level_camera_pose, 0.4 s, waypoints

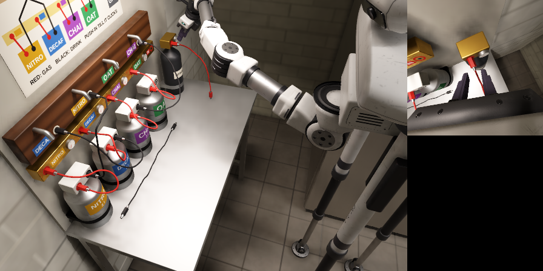R -118 661 1224, -42 87 24, 50 0 87, 28. Base. Camera 987, -3 73 69, 100 4 0
R471665556458587524550500587028 B500500500

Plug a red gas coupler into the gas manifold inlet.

R483667552483593532581495559028
